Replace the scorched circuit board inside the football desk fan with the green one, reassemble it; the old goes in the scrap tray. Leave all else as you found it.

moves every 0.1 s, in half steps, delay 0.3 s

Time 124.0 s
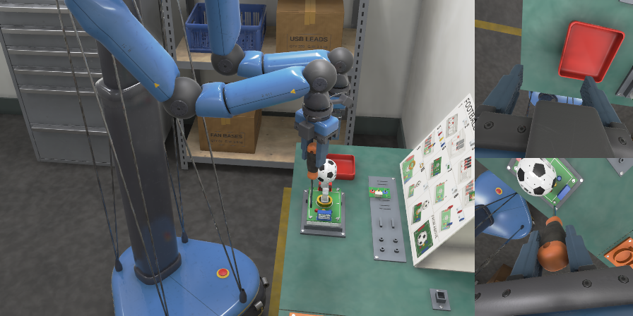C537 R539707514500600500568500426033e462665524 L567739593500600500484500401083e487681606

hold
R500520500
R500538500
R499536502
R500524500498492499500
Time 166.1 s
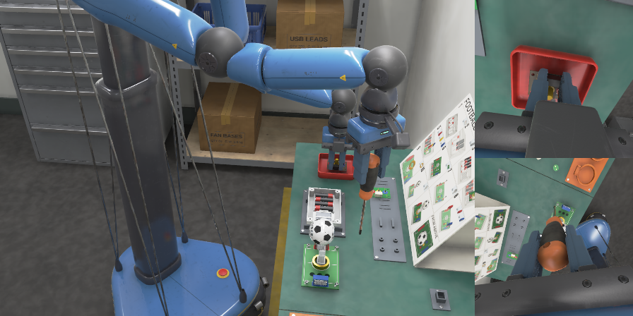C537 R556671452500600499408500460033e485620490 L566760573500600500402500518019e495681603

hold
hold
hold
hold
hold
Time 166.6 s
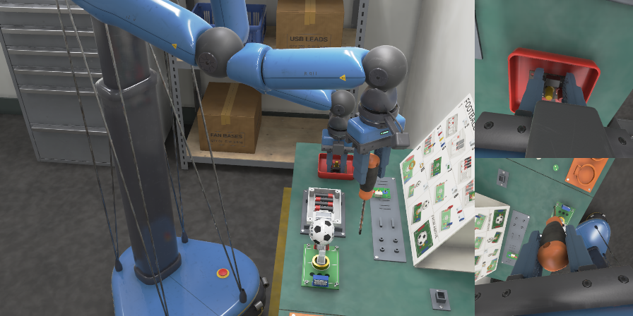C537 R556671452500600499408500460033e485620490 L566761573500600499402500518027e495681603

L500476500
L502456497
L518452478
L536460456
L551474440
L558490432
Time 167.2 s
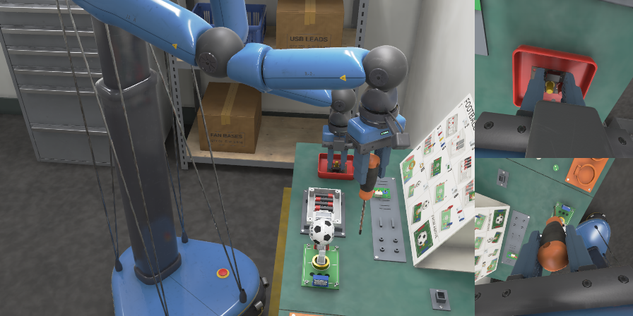C537 R556671452500600499408500460033e485620490 L567757573500600499402500518027e494681603

L562496430
L560496429
L557496429
L554502435500500500500
L539518456
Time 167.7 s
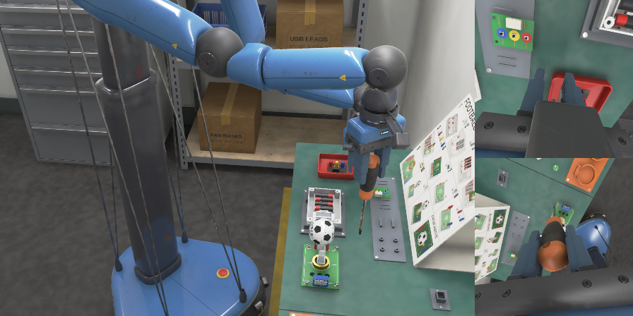C537 R556671452500600499408500460033e485620490 L578751559500600500402500518027e511677593

L521532478
L507524493
hold
hold
hold
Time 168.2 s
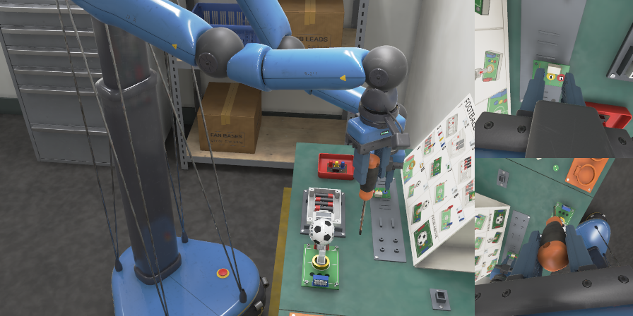C537 R556671452500600499408500460033e485620490 L593755542499600500402499518027e529666581

L495518501500498500500
L492534502
L495526501501498498500
L500512500
hold
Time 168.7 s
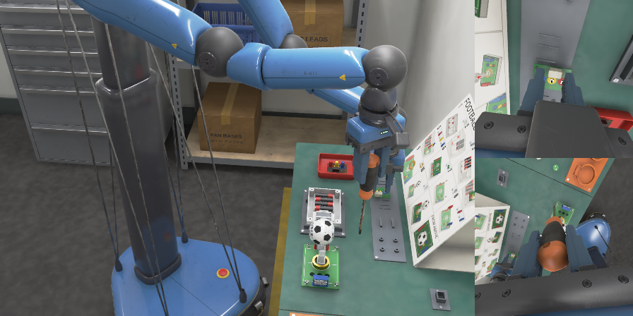C537 R556670452500600499408500460033e485620490 L593756542500600500402500517027e530666580

hold
L499498502500500500489
hold
hold
L500500500
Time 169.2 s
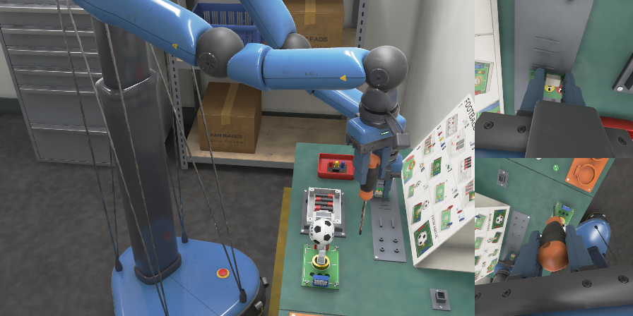C537 R556671452500600499408500460033e485620490 L592761542500600500401500516027e531664579

hold
hold
hold
L500500500498500499495
hold
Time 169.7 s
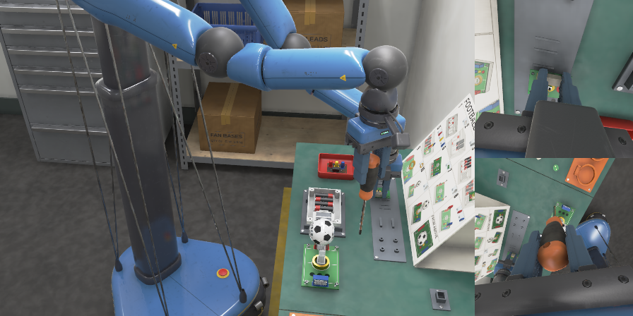C537 R556671452500600499408500460033e485620490 L592761542500600500401500516019e531664579

hold
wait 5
L499490502
L497474501
L488458493
L476448485
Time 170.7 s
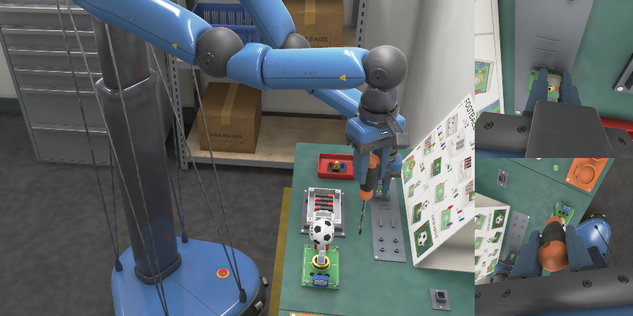C537 R556671452500600499408500460033e485620490 L592761542501600500401501516019e531665579

L456452476
L438466464
L425482454
L418494450501502503500
L416500449
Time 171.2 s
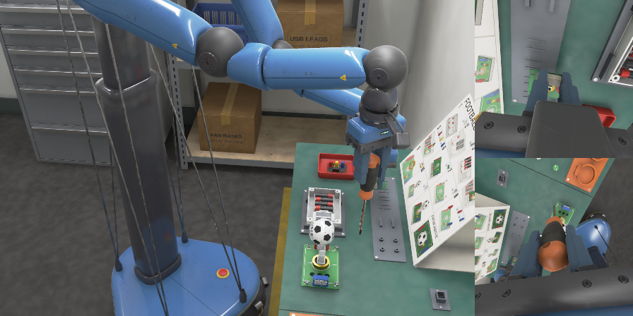C537 R556671452500600499408500460033e485620490 L585749538501600500401501516019e522671582

L418500450
L417502452
L419506453
L432514458
L448524470
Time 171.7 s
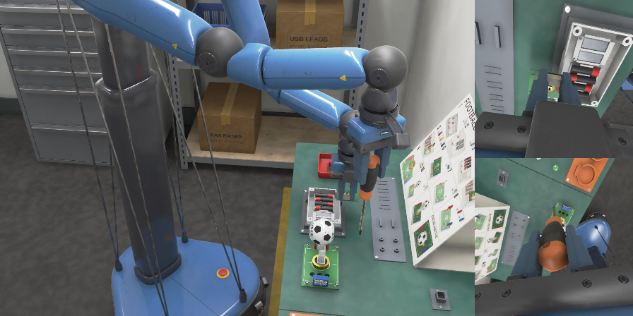C537 R556671452500600499408500460033e485620490 L562748524500600500401500517019e510675582

L468526483
L486522492
L495514497
hold
hold
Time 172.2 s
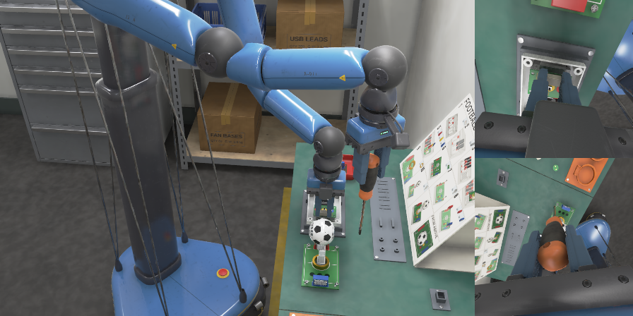C537 R556671452500600499408500460033e485620490 L548753516500600500401500517019e504676580

hold
hold
R500498500 L501506503
L501512503
L500514500
L500512500
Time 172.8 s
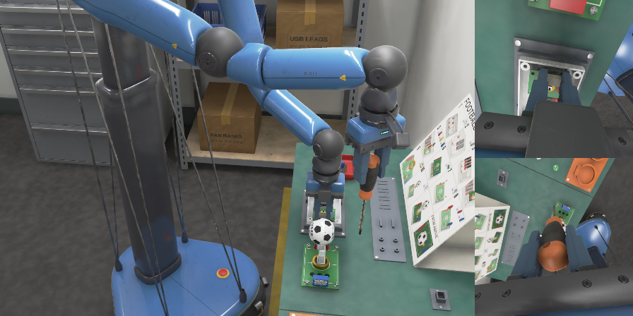C537 R556671452500600499408500460033e485620490 L548755515500600500401500517019e504675579

L500506500
hold
hold
L500500500500500500510
L500500500500500500508
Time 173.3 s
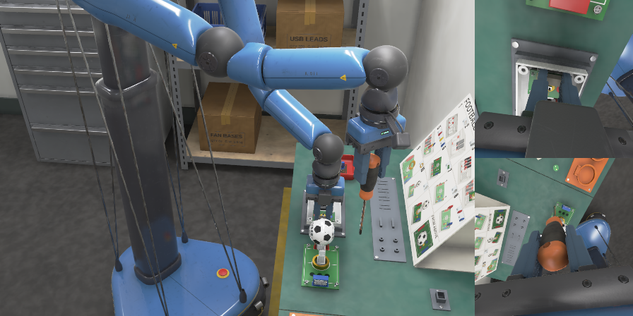C537 R556671452500600499408500460033e485620490 L548758516500600500401500517019e505675579

hold
hold
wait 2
L501484503
L501456505500496500500
L508450529500480500500
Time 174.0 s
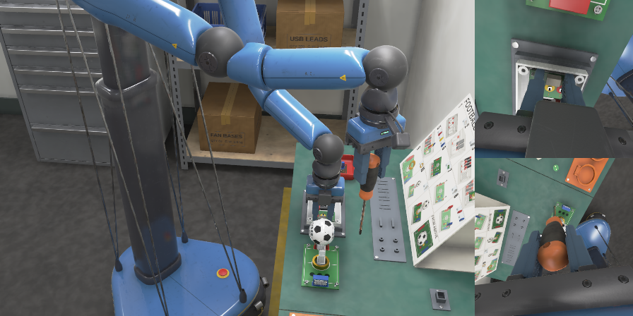C537 R556671452500600499408500460033e485620490 L548758516500600500401500517027e505675579

L525470567500452500500
L536490595500432500497
L541500605500426500500
L541504605500426500500
L541504602501424498500
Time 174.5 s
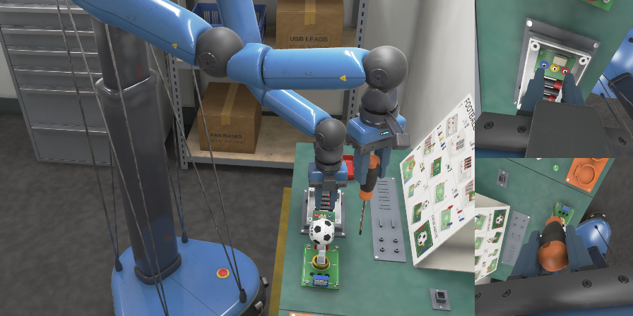C537 R556671452500600499408500460033e485620490 L551750522500600500400500499027e502677585

L541504602503424499500
L541504602502426501500
L541504602500426500497
L541504602501426498500
L536512587503436499500
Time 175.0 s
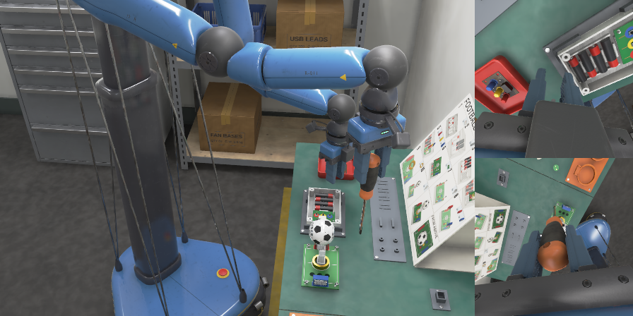C537 R556670452500600499408500460033e485620490 L562750551500600499426500433024e497680598

L525528562503454499500
L514528534501476498500
L504514512501492498500
L502502501500498500500
hold
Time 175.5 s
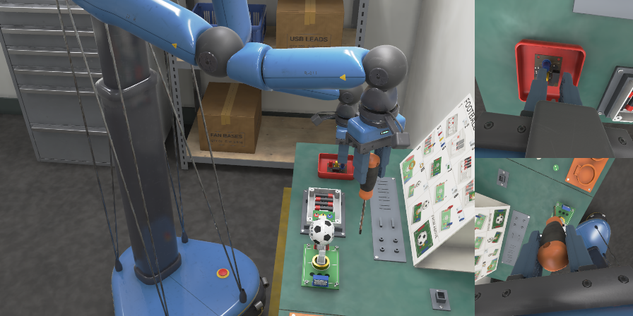C537 R556670452500600499408500460033e485620490 L571753574500600500475500403021e497680602

hold
L498514499
L500524500501502498500
L500518500
L500508500
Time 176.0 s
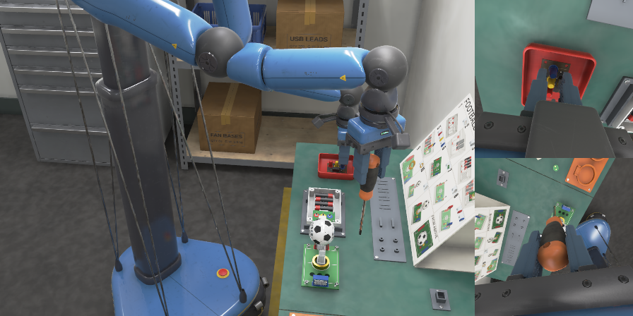C537 R556671452500600499408500460033e485620490 L572756577500600500483500402021e498680602

hold
hold
L500498500500500500488
hold
L500500500
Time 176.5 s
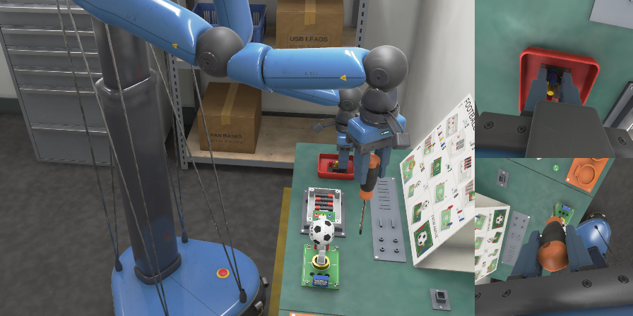C537 R556671452500600499408500460033e485620490 L572760577501600500482500402021e498680602

hold
hold
L499500502500500500497
hold
hold
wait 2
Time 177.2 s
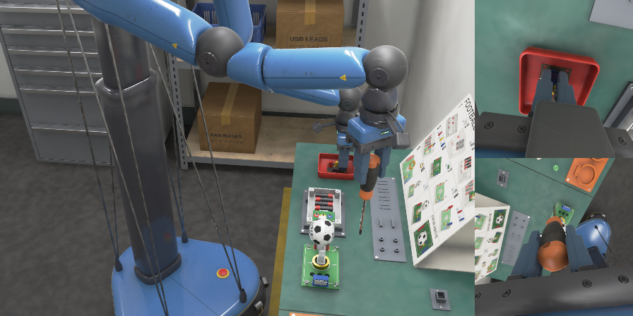C537 R556670452500600499408500460033e485620490 L572760577501600500482500402010e499680602

L500486500
L498472496
L493460481
L486456461
L479466435
L471480417
L468488406
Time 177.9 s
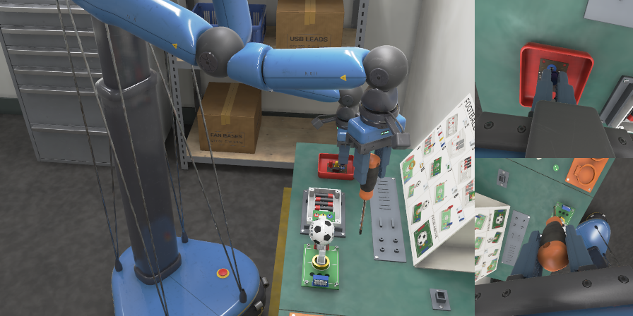C537 R556671452500600499408500460033e485620490 L572754575501600500482500402010e497680602

L467496400
L467498400
L466498402
L466498402
L468500403
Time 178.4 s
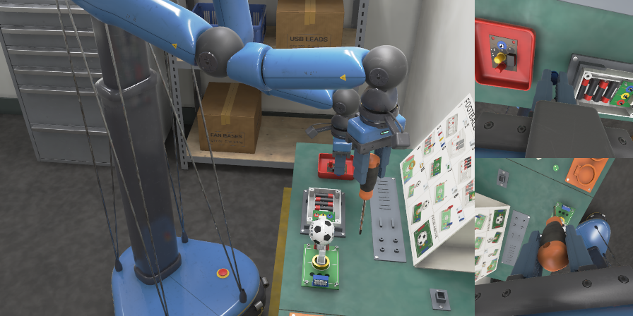C537 R556670452500600499408500460033e485620490 L565749555501600501482501402010e498680598

L472508415
L476516432
L485518456
L493518477
L496510491
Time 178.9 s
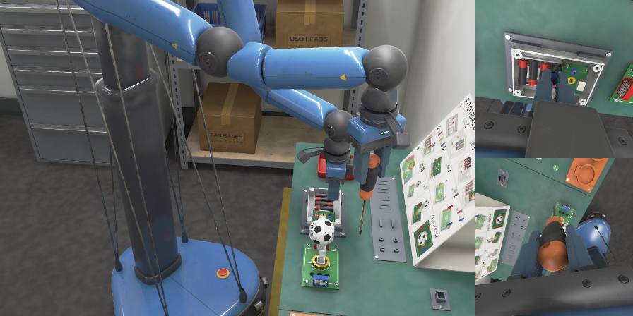C537 R556670452500600499408500460033e485620490 L556750526501600501482501402010e504677586

hold
L499500502
hold
hold
L502504501499500502500
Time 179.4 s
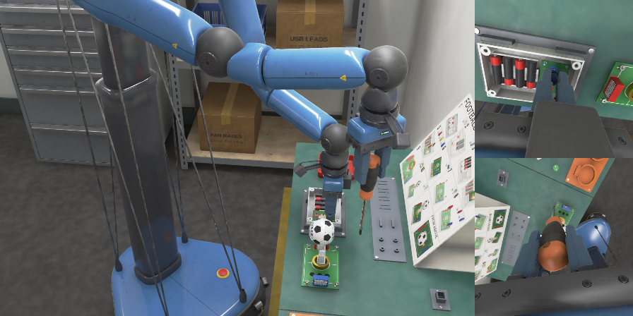C537 R556671452500600499408500460033e485620490 L553753519501600500482500402010e505675581

L502510501
L502514501
L500512500
L500506500
hold
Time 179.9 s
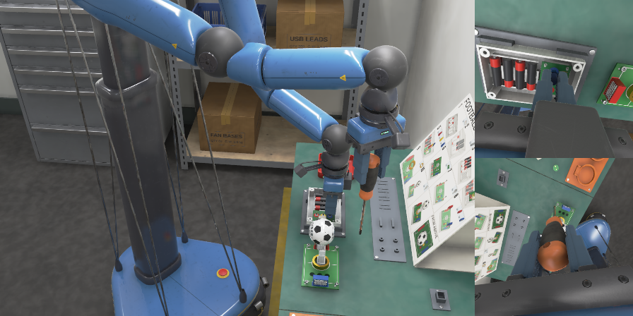C537 R556670452500600499408500460033e485620490 L553755519500600500482500402010e506675581

hold
hold
L500500500
hold
hold
hold
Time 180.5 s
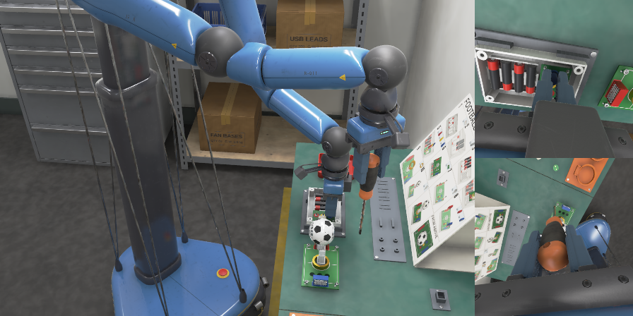C537 R556670452500600499408500460033e485620490 L554756519500600500482500402010e506675580

L500500500500500500511
hold
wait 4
L500498500
L500480504
L500460512
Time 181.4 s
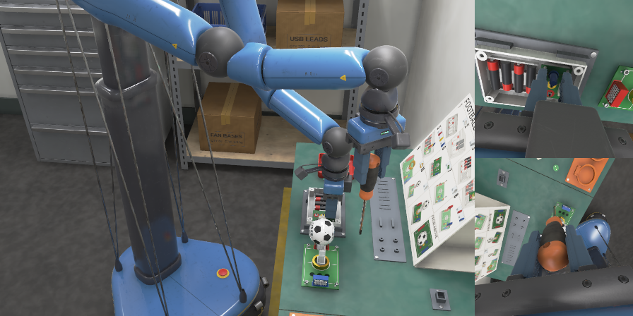C537 R556671452500600499408500460033e485620490 L554756519500600500482500402021e506675580

L507468542
L519488577
L523500596
L524502599
L522502598
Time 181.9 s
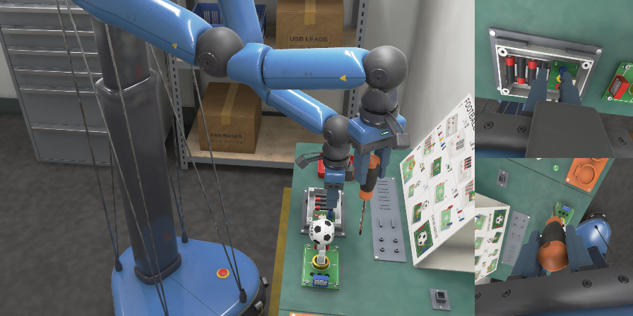C537 R556671452500600499408500460033e485620490 L555750526500600500482500402021e504677584

L523502596
L524504595
L523504596
L523502596
L524502595
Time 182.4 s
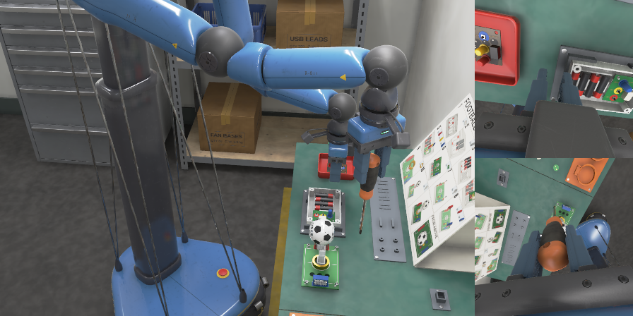C537 R556670452500600499408500460033e485620490 L562751553499600499482499402021e498680598

L518516574
L512530545
L506526520
hold
L500500500
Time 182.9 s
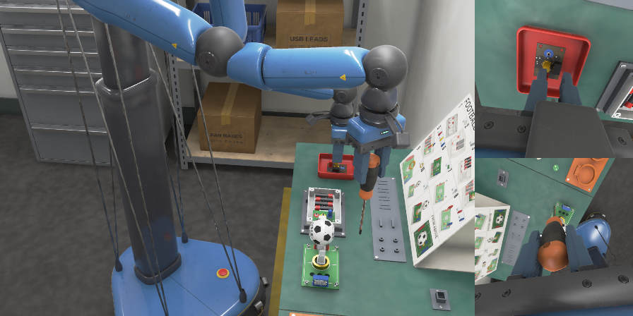C537 R556670452500600499408500460033e485620490 L567753575499600499482499402021e493681603

hold
hold
L499508502
L499520502501502498500
L500518500
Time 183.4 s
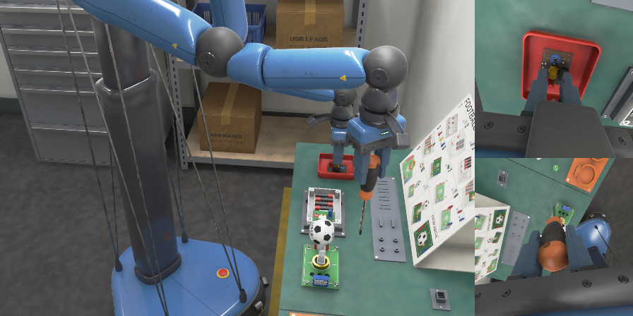C537 R556671452500600499408500460033e485620490 L568756578500600500482500402021e494681603

L500510500
hold
hold
L500500500500500500488
hold
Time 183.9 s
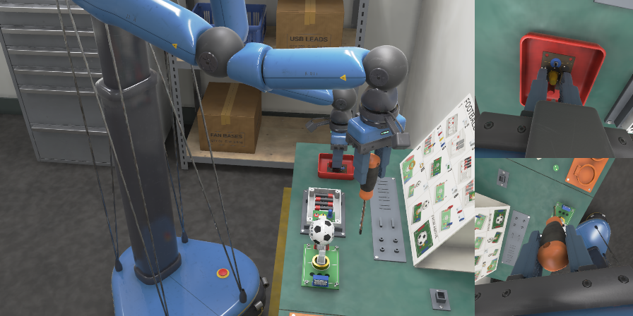C537 R556671452500600499408500460033e485620490 L568759578500600500481500402021e494681603

hold
L497500501
hold
hold
hold
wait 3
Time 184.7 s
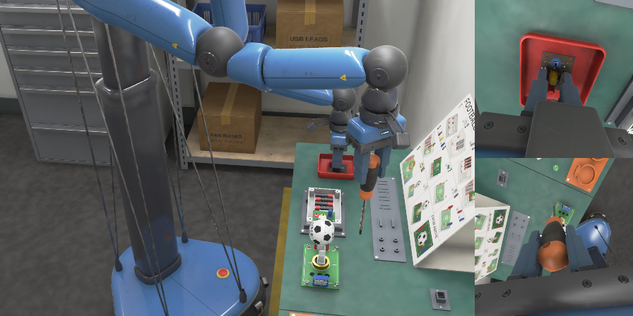C537 R556671452500600499408500460033e485620490 L568760578500600500481500402021e494681603

L500486500500500500497
L499470497
L493460481
L486458461
L478466437
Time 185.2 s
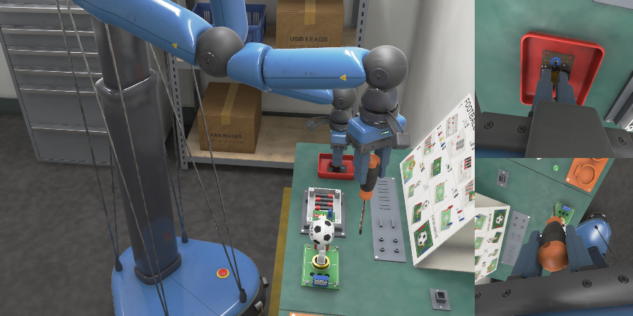C537 R556671452500600499408500460033e485620490 L568758578500600500481500402010e494681603

L471478417
L468490406
L469496401
L467498400
L467500400497498501500
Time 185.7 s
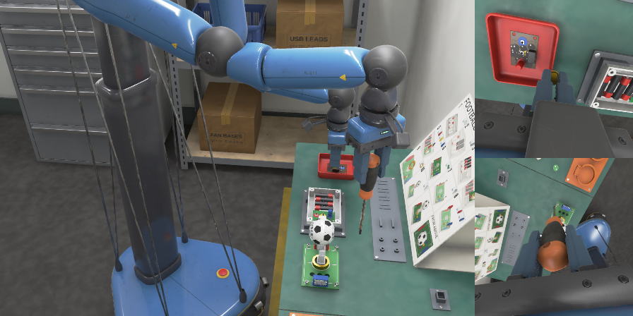C537 R556670452500600499408500460033e485620490 L562749562501600501481501402010e493681602

L467500400
L468500403
L472508415
L476516432
L485518456
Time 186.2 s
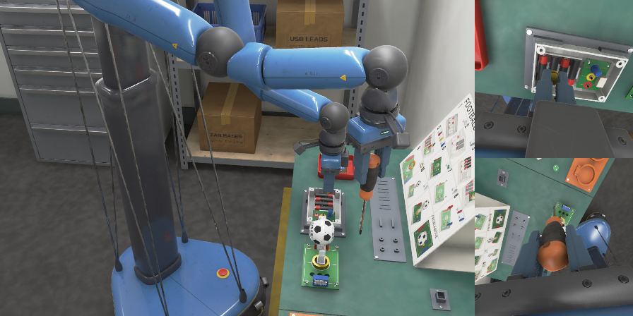C537 R556670452500600499408500460033e485620490 L554749534501600500482500402010e499679593

L493518477
L495512492
L498502499
hold
hold
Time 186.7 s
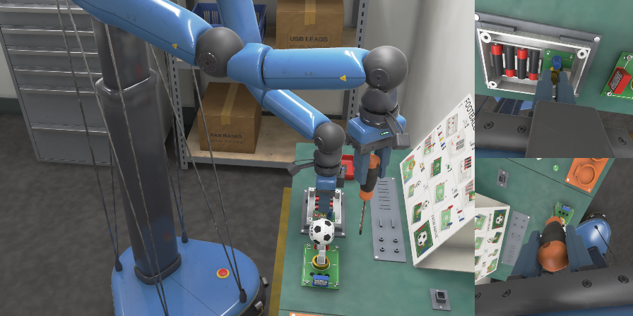C537 R556671452500600499408500460033e485620490 L549753520500600500482500402010e503677584

L501504498
L501510498
L500512500
L500510500
L500506500
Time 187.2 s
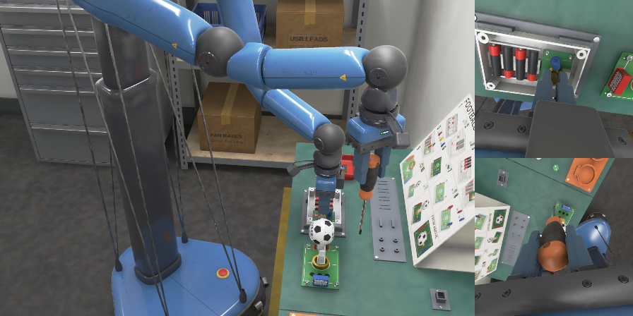C537 R556670452500600499408500460033e485620490 L549754520500600500482500402010e503677583

hold
hold
L499500502502500501511
hold
hold
L500500500
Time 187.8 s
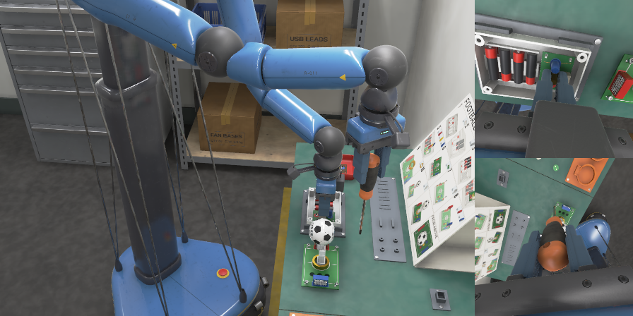C537 R556670452500600499408500460033e485620490 L549756520500600500482500402010e503676583

hold
hold
L501486503
L502464508
L506462532
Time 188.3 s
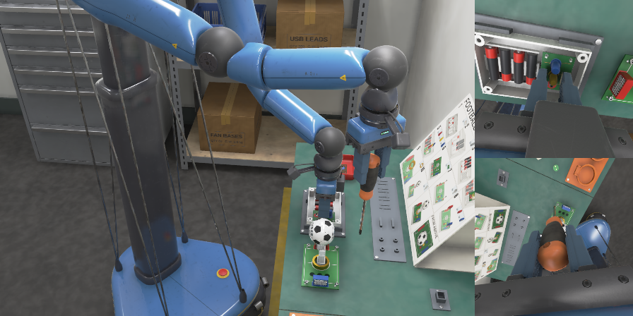C537 R556671452500600499408500460033e485620490 L549756520500600501482500402021e504676582

L516480566
L524496592
L524502599
L524504599
L523502596
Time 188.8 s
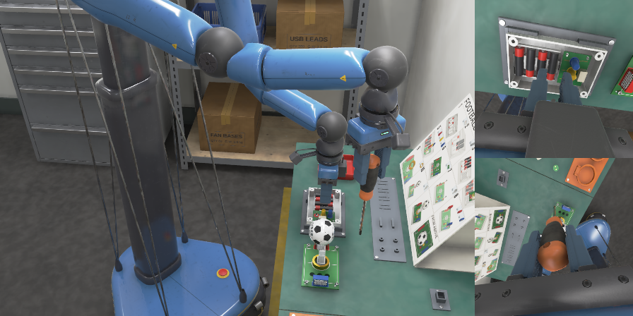C537 R556671452500600499408500460033e485620490 L551750528500600500482500402021e501678588

L523502596
L523502596
L523504596501502498500
L523504596
L518512581
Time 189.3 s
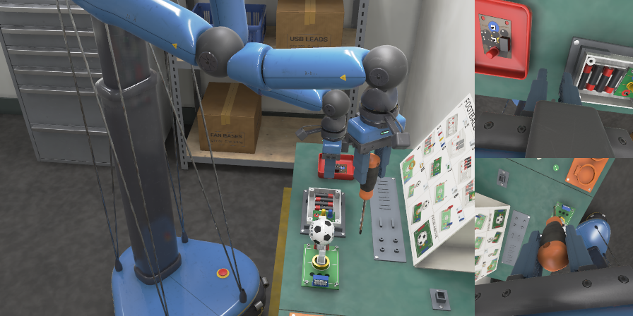C537 R556670452500600499408500460033e485620490 L558751558500600500482500402021e493681601

L513526555
L508528529
L504514509
hold
hold
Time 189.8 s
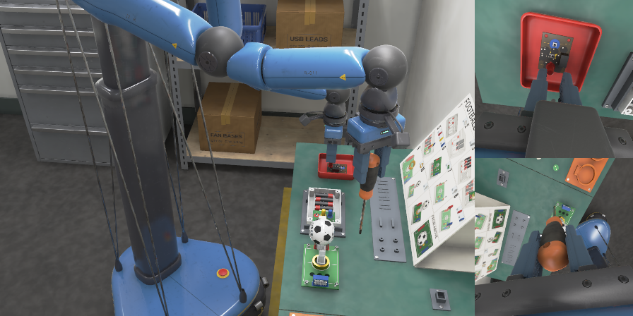C537 R556670452500600499408500460033e485620490 L563755578500600500481500402021e489681605

hold
hold
L500512500
L500524500499498502500
L502520501
L499508502
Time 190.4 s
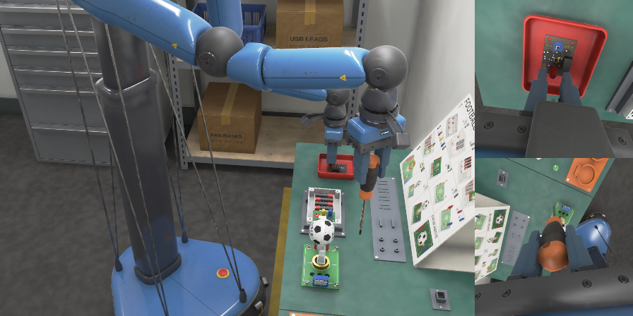C537 R556670452500600499408500460033e485620490 L563756579500600500481500402021e489681605

hold
L500500500
L500500500500500500488
hold
hold
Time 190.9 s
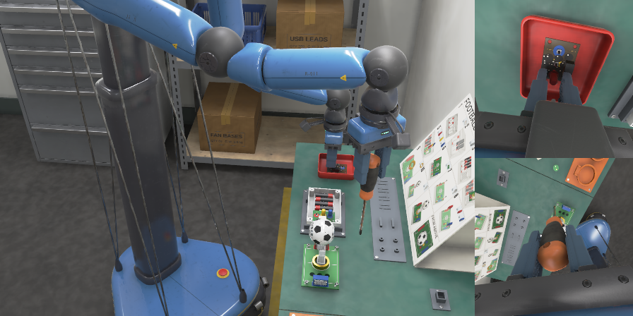C537 R556671452500600499408500460033e485620490 L563760579500600500482500402021e490681605

hold
hold
hold
L500486500500500500497
L498472496
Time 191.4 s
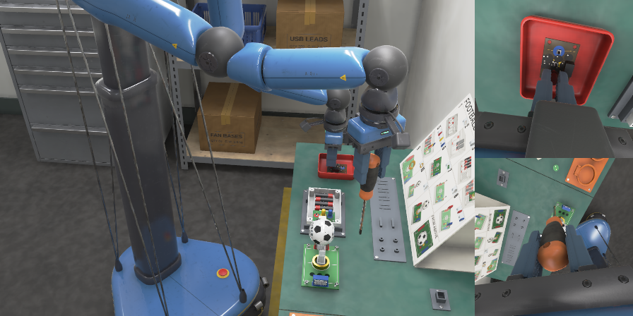C537 R556670452500600499408500460033e485620490 L563760579499600500482500402010e490681605

L493462481
L485456463
L478464437
L471480417
L468490406
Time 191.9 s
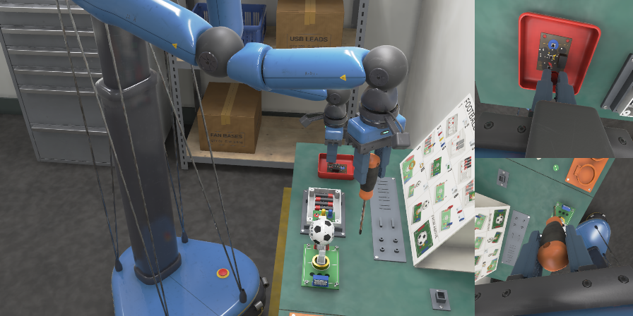C537 R556670452500600499408500460033e485620490 L563753576500600500482500402010e489681605

L469496401
L468498399498500499500
L467500400
L467498400
L468500403
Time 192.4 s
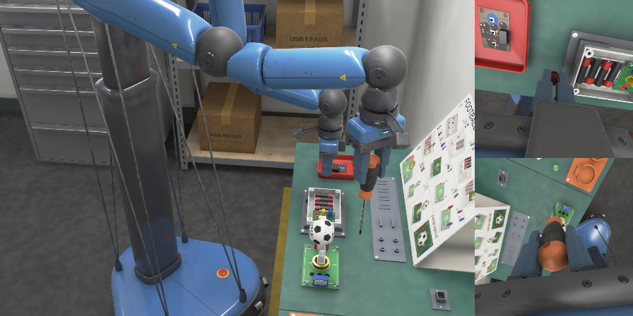C537 R556670452500600499408500460033e485620490 L555749551500600500482500402010e492681602

L472508415
L477516430
L486520454
L491518476
L496510491
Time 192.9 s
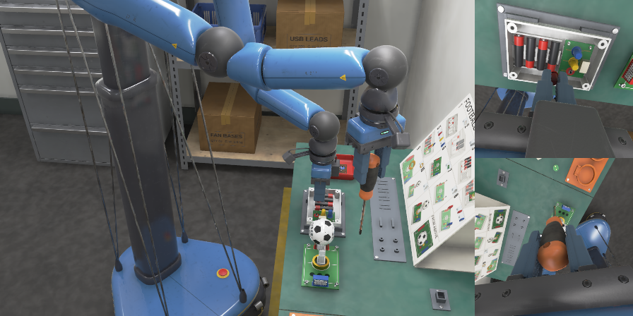C537 R556670452500600499408500460033e485620490 L546750526500600500482500402010e498679591

hold
hold
hold
L500506500500498500500
L500510500
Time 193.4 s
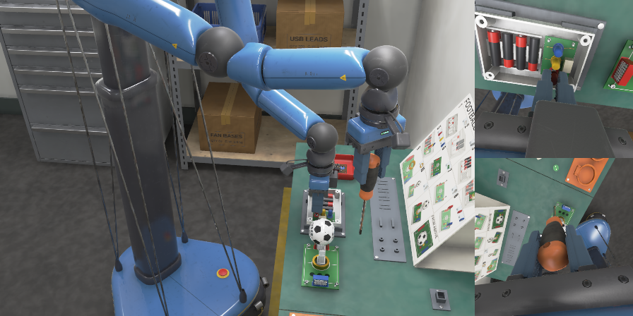C537 R556671452500600499408500460033e485620490 L545753521500600500482500402010e500678586

L500512500500498500500
L500512500
hold
hold
hold
